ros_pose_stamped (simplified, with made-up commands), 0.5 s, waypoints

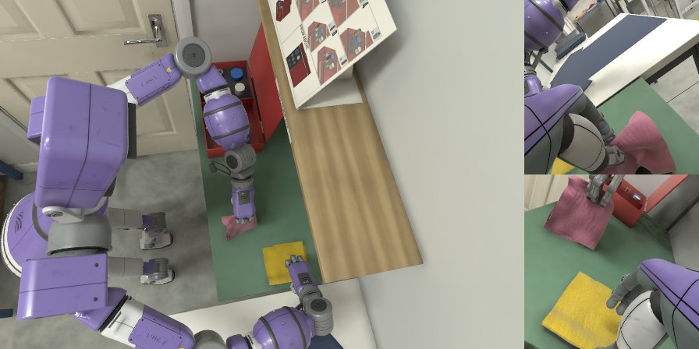R 576 -221 63, 0 4 -100, -2 100 4, 50, tips 15 14 124, 21 79 125, 4 79 125, -13 80 122. L 432 -16 107, 1 -10 -99, -2 99 -10, 0, tips 17 -41 124, 18 -55 124, 7 -52 126, -13 -50 122. Base. Camera 364 -247 1113, 15 34 -93, 98 -15 11
right_pose: {position: {x: 0.5758, y: -0.2212, z: 0.0626}, orientation: {x: 0.010, y: -1.000, z: -0.019, w: 0.000}}
right_gripper: {position: 0.0500}
right_thumb: {thumb_x: 0.0153, thumb_y: 0.0140, thumb_z: 0.1241}
right_index: {index_x: 0.0211, index_y: 0.0791, index_z: 0.1252}
right_middle: {middle_x: 0.0043, middle_y: 0.0789, middle_z: 0.1248}
right_ring: {ring_x: -0.0128, ring_y: 0.0798, ring_z: 0.1219}
left_pose: {position: {x: 0.4323, y: -0.0159, z: 0.1071}, orientation: {x: -0.013, y: 0.999, z: -0.050, w: 0.004}}
left_gripper: {position: 0.0000}
left_thumb: {thumb_x: 0.0172, thumb_y: -0.0407, thumb_z: 0.1243}
left_index: {index_x: 0.0182, index_y: -0.0549, index_z: 0.1237}
left_middle: {middle_x: 0.0071, middle_y: -0.0522, middle_z: 0.1257}
left_ring: {ring_x: -0.0126, ring_y: -0.0497, ring_z: 0.1218}
base: {forward: 0.0000, left: 0.0000, turn_left: 0.000}

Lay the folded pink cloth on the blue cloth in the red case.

right_pose: {position: {x: 0.5757, y: -0.2213, z: 0.0627}, orientation: {x: 0.010, y: -1.000, z: -0.019, w: 0.000}}
right_gripper: {position: 0.0501}
right_thumb: {thumb_x: 0.0154, thumb_y: 0.0140, thumb_z: 0.1241}
right_index: {index_x: 0.0211, index_y: 0.0796, index_z: 0.1251}
right_middle: {middle_x: 0.0044, middle_y: 0.0790, middle_z: 0.1248}
right_ring: {ring_x: -0.0128, ring_y: 0.0799, ring_z: 0.1219}
left_pose: {position: {x: 0.4470, y: 0.1763, z: 0.1367}, orientation: {x: -0.011, y: 0.997, z: -0.080, w: 0.001}}
left_thumb: {thumb_x: 0.0205, thumb_y: -0.0795, thumb_z: 0.1020}
left_index: {index_x: 0.0194, index_y: -0.0381, index_z: 0.1155}
left_middle: {middle_x: 0.0048, middle_y: -0.0386, middle_z: 0.1182}
left_ring: {ring_x: -0.0126, ring_y: -0.0503, ring_z: 0.1219}
